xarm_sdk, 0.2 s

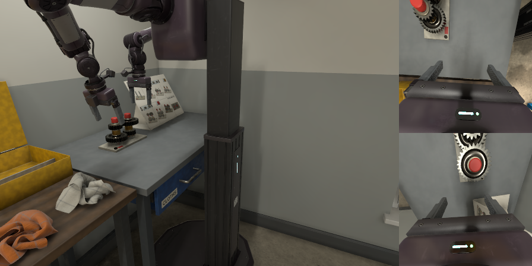R 362 -66 986, 0 0 -100, 100 0 0, 91. L 256 243 986, 0 -29 -96, -100 0 0, 109. Base. Camera -457 893 1237, 43 -84 -32, -89 -45 -1
right.set_servo_cartesian([361.8, -65.9, 985.5, 179.9, -0.1, 89.8])
right.set_gripper_position(701)
left.set_servo_cartesian([256.2, 243.2, 986.2, -179.9, -17.0, -90.3])
left.set_gripper_position(839)
base.move(0.0, 0.0, 0.0)

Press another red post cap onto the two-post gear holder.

right.set_servo_cartesian([346.1, -99.3, 986.0, 180.0, 0.0, 89.9])
right.set_gripper_position(779)
left.set_servo_cartesian([256.1, 243.5, 986.1, -179.9, -17.0, -90.2])
base.move(-0.1, 0.0, 0.0)
